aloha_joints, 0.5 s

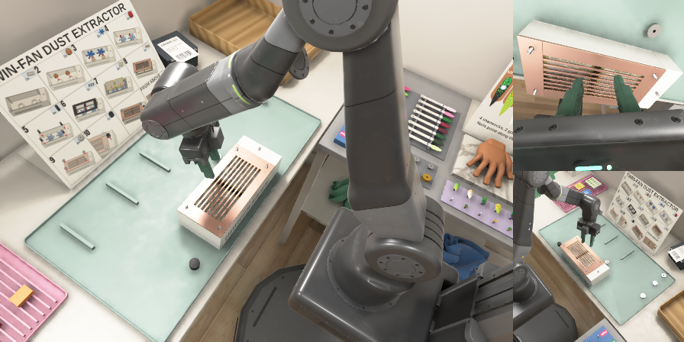R joints -10 39 96 -5 60 -7, 465 -10 135, -24 -12 -96, 35 -94 3, 41. Torso joints 470. Base. Camera 205 380 790, 21 -54 -82, -85 -51 12
[-0.179, 0.677, 1.680, -0.088, 1.051, -0.120, 0.37, 0.470, 0.000, 0.000, 0.000]

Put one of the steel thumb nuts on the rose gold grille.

[0.029, 0.685, 1.651, -0.077, 0.868, -0.614, 0.37, 0.470, 0.000, 0.000, 0.000]
